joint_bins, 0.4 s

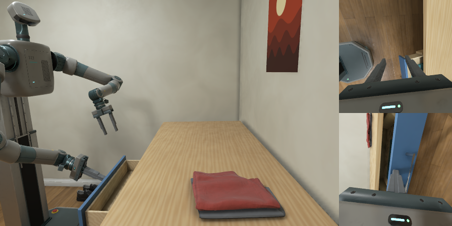R joints 22 35 -86 95 -46 -65 18, 537 -181 753, 90 2 -43, -43 -1 -90, 0. L joints 62 41 -101 132 36 -86 8, 448 163 911, 31 0 -95, 95 1 31, 70. Torso joints 867. Base. Camera 1037 -1160 1276, -14 97 -18, 99 13 -4

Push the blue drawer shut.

139 123 129 113 135 141 131 1 128 128 128 128 128 128 128 140 129 128 128 128
